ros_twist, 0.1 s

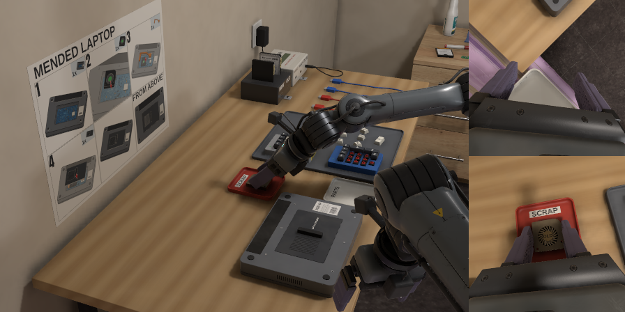R 730 -194 29, 68 -1 -73, -1 -100 0, 49. L 390 231 130, 23 -27 -93, -81 -59 -3, 94. Camera 312 979 797, 33 -80 -50, -92 -38 0

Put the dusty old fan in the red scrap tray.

right_twist: {linear: {x: -0.003, y: -0.001, z: -0.004}, angular: {x: 0.00, y: 0.00, z: 0.00}}
right_gripper: {position: 0.066}
left_twist: {linear: {x: 0.000, y: 0.000, z: 0.000}, angular: {x: 0.00, y: 0.00, z: 0.00}}
left_gripper: {position: 0.094}
